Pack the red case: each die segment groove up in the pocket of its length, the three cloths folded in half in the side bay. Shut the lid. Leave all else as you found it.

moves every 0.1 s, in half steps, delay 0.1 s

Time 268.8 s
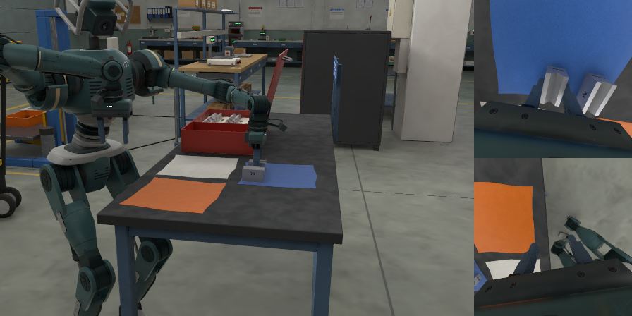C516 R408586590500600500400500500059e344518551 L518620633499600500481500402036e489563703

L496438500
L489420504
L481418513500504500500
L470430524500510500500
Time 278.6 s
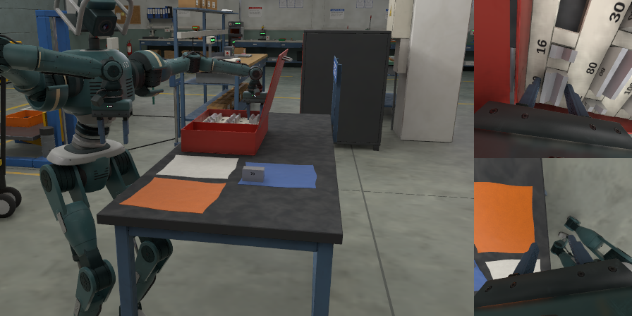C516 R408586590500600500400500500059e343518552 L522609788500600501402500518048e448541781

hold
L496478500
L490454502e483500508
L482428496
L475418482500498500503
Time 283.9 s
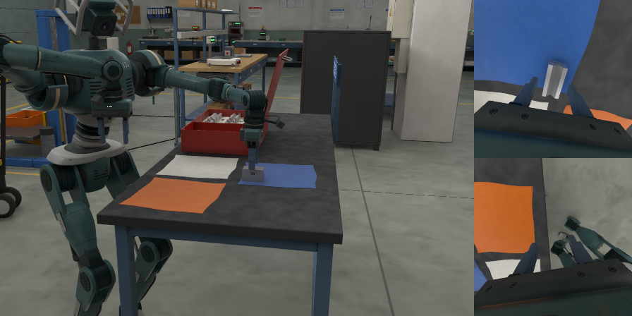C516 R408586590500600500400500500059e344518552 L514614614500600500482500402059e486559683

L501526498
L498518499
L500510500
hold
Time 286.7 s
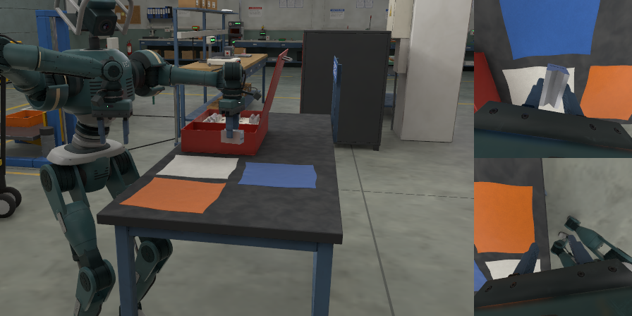C516 R408587590500600500400500500059e344518551 L495592635501600500458501409036e491553707

L455468557500520500500e501474553
L459470558499520502500e498468558
L465474563499520502500
L476478568500524500500
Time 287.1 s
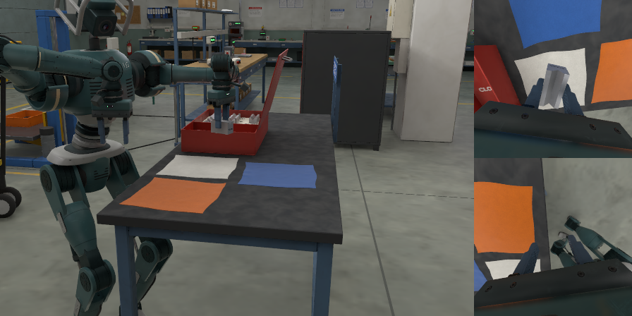C516 R408586590500600500400500500059e343519552 L486586647500600500445500416036e491549719

L492484573502526501500
L505490577502528501500
L512494576500528500500
L515494575500528500500
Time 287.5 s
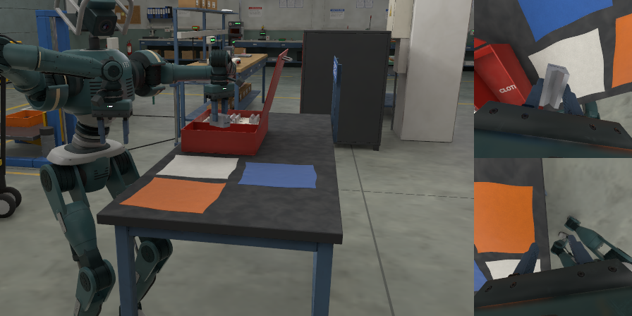C516 R408586590500600500400500500059e343518551 L485584663500600500430500428036e489548734

L515496575500528500500
L517496575500528500500
L517496575501528498500
L517494575501528498500
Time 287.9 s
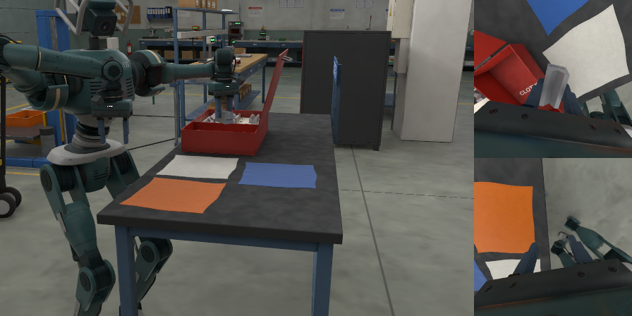C516 R408586590500600500400500500059e343518551 L489584679500600500417500444036e482547750

L516494573502526501500
L516494573502526501500
L517496575500528500500
L517496575501528498500
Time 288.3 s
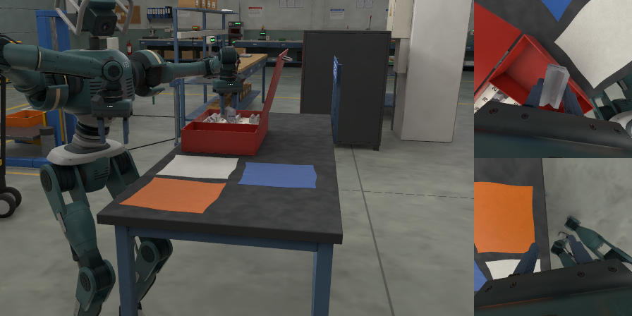C516 R408586590500600500400500500059e343518551 L492584695500600500407500462036e472546763

L517494575501528498500
L516494573500528500500
L518494574500528500500
L519496574501526498500
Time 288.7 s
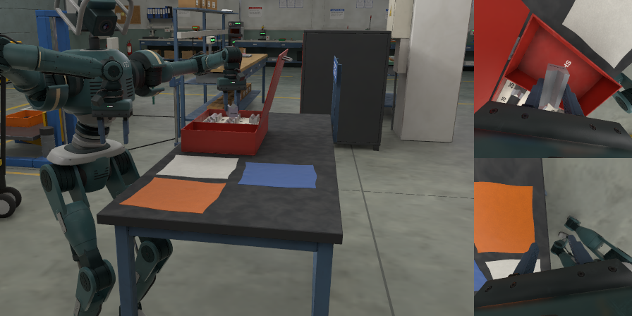C516 R408586590500600500400500500059e343518551 L496584711500600500402500482036e460543774

L520496573503522499500
L523496572502516501500
L526494570500514500500e469500517
L527494571500514500500e475502513
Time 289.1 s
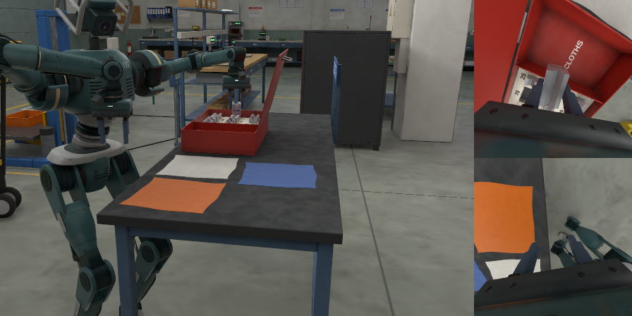C516 R408586590500600500400500500059e343518552 L501584727500600500400500497036e450541780

L527494571501514498500
L527496571501514498500
L528496569502514501500
L528496569502514501500
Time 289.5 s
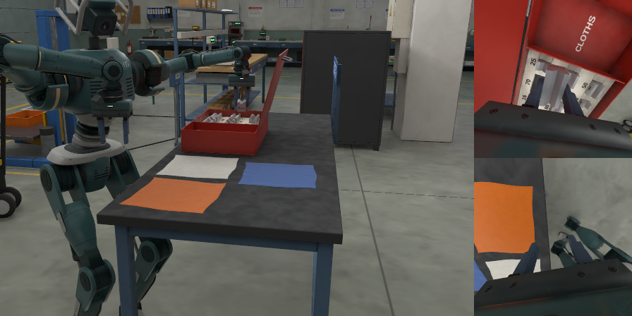C516 R408586590500600500400500500059e344518551 L507584742500600500400500507036e445541783

L528504565501514498500
L529518559501514498500
L526538540
L522556519
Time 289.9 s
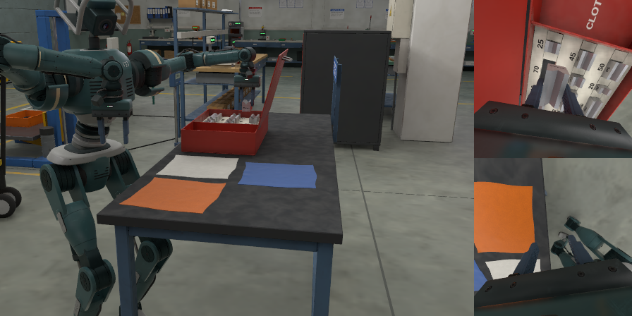C516 R408586590500600500400500500059e344518551 L513587756500600501401500517036e443540783

L516556503e511508496
L510542498
L506528496
L503518497
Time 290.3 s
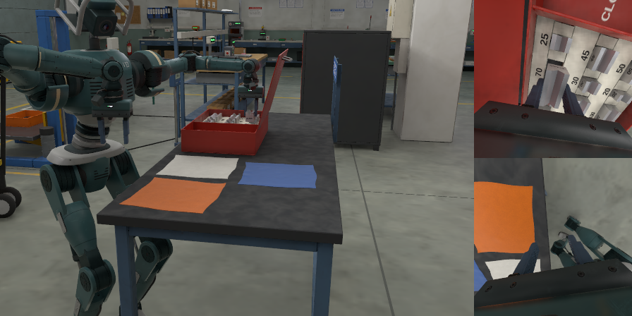C516 R408586590500600500400500500059e343519552 L516599757500600501402500517036e445541782

L501508498
hold
hold
hold
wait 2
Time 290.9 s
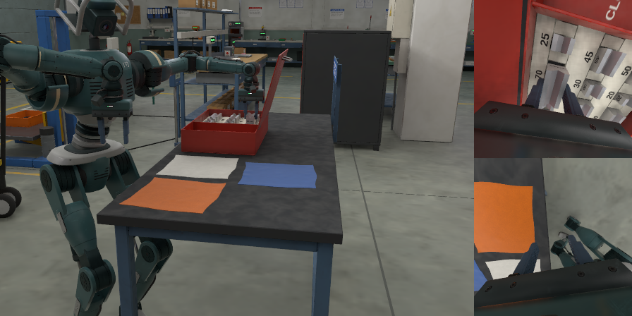C516 R408586590500600500400500500059e343518552 L517602757500600501402500517036e446541782

L499492497
hold
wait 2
L498498499
L499500497
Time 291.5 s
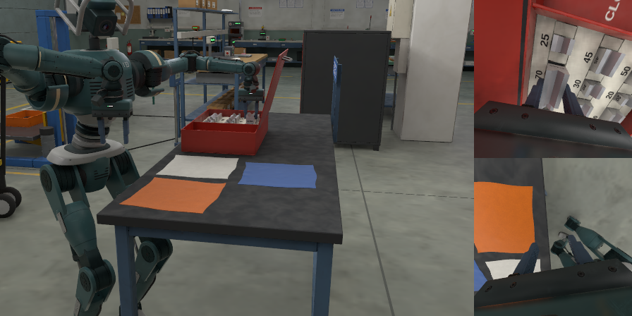C516 R408586590500600500400500500059e343518552 L516601756500600501402500517036e446541782

L499502497
L499506497
L498508499
L500506500
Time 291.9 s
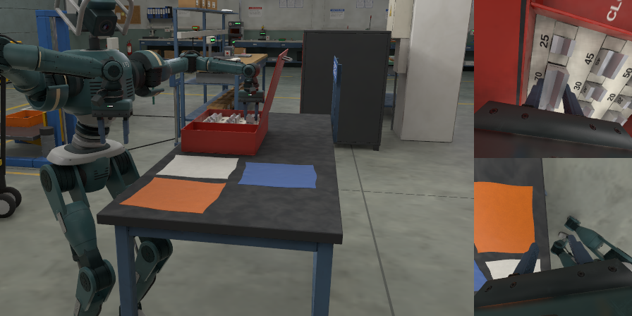C516 R408586590500600500400500500059e343518552 L516604756500600501402500517036e446541782

L500504500
L500502500
L498502499
L498500499
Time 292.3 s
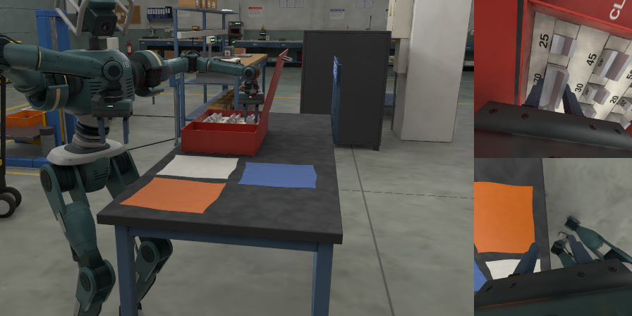C516 R408586590500600500400500500059e343518552 L517605756500600501402500517036e446541782

hold
hold
L500496500
L500500500
L501502498498502499500
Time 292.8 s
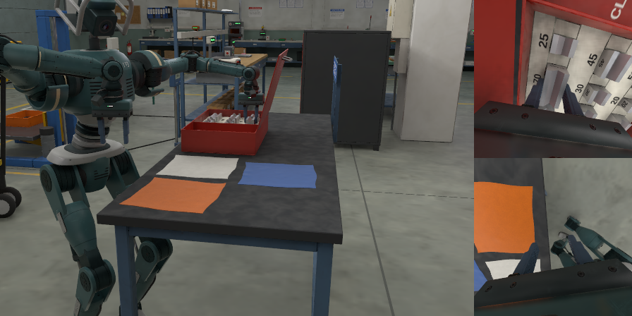C516 R408586590500600500400500500059e343518552 L516606756500600501402500517036e446541782

L499504497
L498504499500500500500
L498504499
L500502500
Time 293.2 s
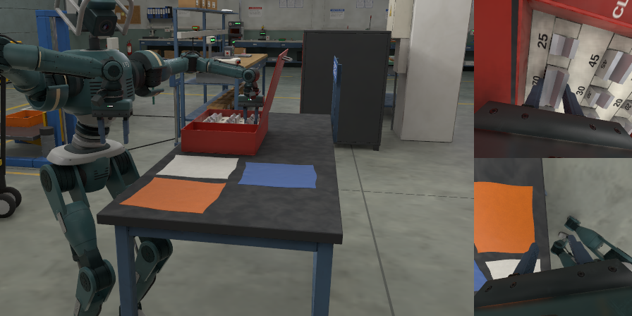C516 R408586590500600500400500500059e343518552 L516608756500600500402500518036e446541782

L500500500
hold
hold
L498502499500500500512
hold
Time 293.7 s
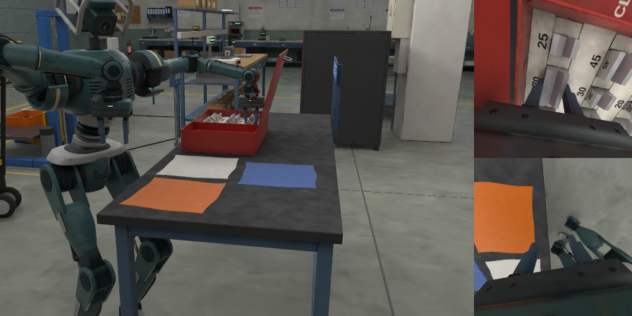C516 R408586590500600500400500500059e343518552 L517609756500600500402500518036e447541782

hold
hold
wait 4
L502500501
hold
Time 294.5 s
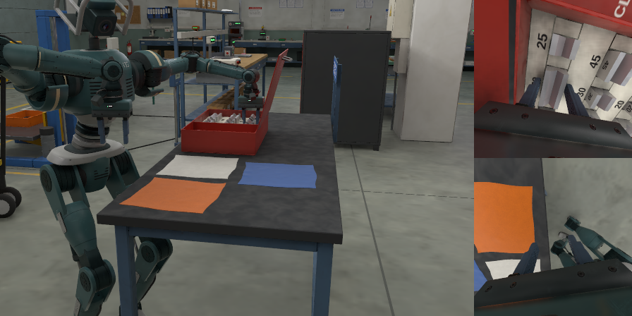C516 R408586590500600500400500500059e344518552 L516609756500600500402500518048e447541782

hold
hold
L495482502
L490460502
L485438504
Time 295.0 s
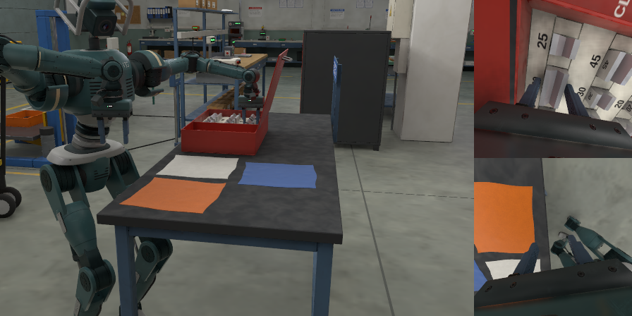C516 R408586590500600500400500500059e343518552 L516608756500600500402500518048e446541782

L482422507e478502510
L476418520
L471422531
L466430542
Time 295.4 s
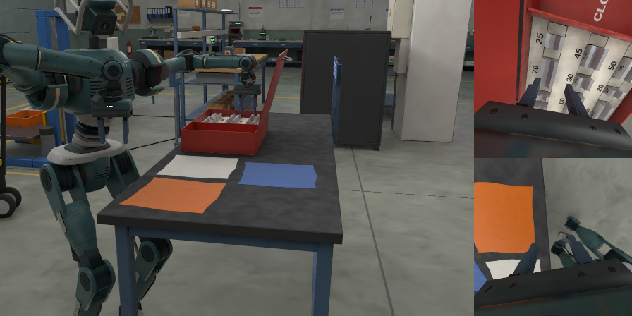C516 R408586590500600500400500500059e344518551 L512593758500600500402500518048e442541784

L464436545
L471450540
L480464530
L489480515e488488501
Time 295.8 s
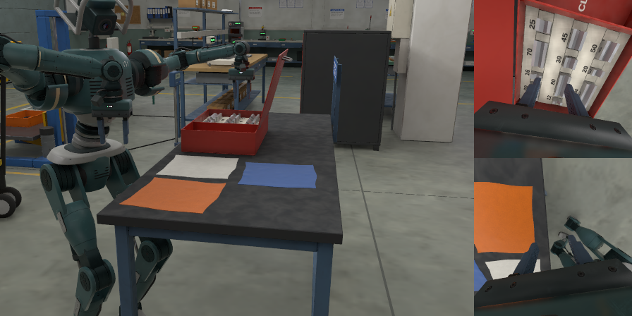C516 R408586590500600500400500500059e344518551 L506579767500600500402500518048e434539786

L496494505
L500500500500502500500
hold
hold
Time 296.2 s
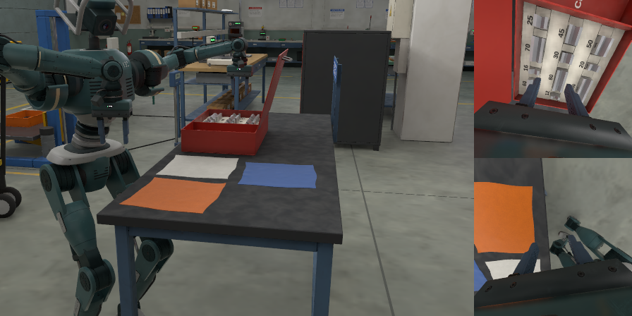C516 R408586590500600500400500500059e344518551 L504577769500600500402500518048e433538786

hold
B502496500
B506490500
B510483500
B514477499
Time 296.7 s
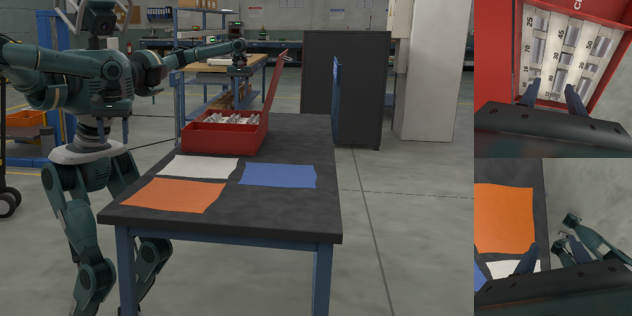C516 R407586588500600500400500500059e343518549 L504577767500600500402500519048e432538784

B517472499
B519468500
B520466500
B520465499
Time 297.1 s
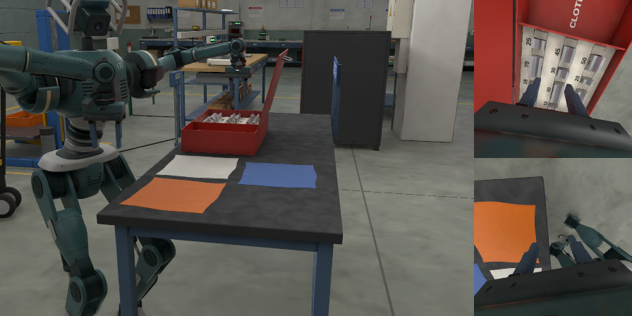C516 R405586575500600500400500500059e341518537 L502577754500600500402500519048e430538771

B519467499
B517470500
B515475500
B512480499
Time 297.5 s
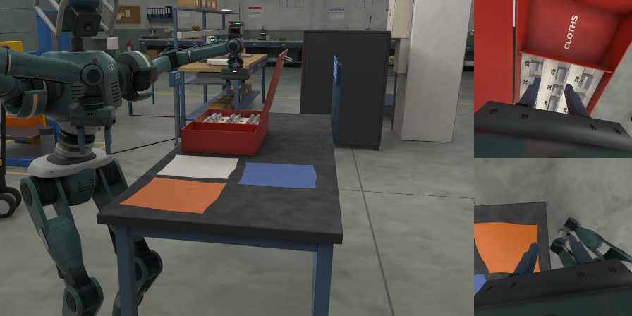C516 R402586560500600500400500501059e338518520 L499577739500600500402500519048e427538755

B508486499
B504493500
hold
hold
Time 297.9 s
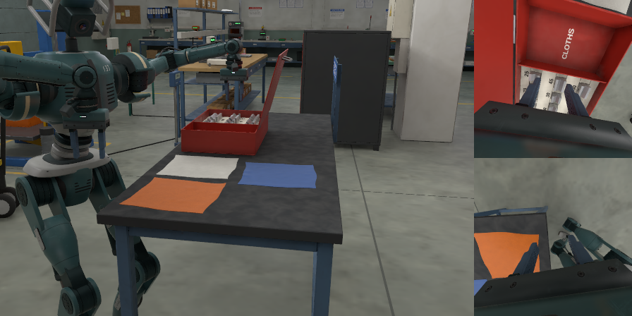C516 R400587551500600500400500501059e336518513 L498577729500600500402500519048e426538747

hold
hold
R505502504500494500500 L495502476500494500500
R510504511500488500500 L493506453500486500500
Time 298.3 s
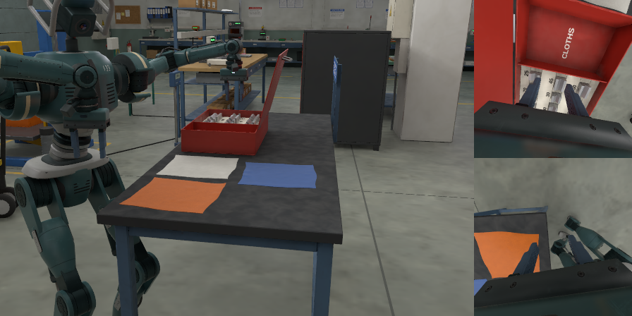C516 R401586551500600500400500501059e336518513 L498577730500600500402500519048e426538748

R519506517500482500500 L489508427500476500500
R522506519500478500500 L484508408500470500500
R523508521500476500500 L482510398500468500500
R525508522500476500500 L483510396499468502500
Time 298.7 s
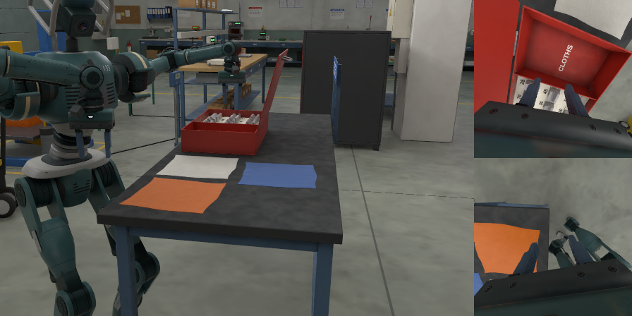C516 R404587555500600500401500488059e342518514 L495578716500600500400500504048e428537747

R525508522500476500500 L483510396497468501500
R525506522500476500500 L483510396497468501500e552514482
R523506521500476500500 L482510398498466499500
R525508522501476498500 L484510399500468500500
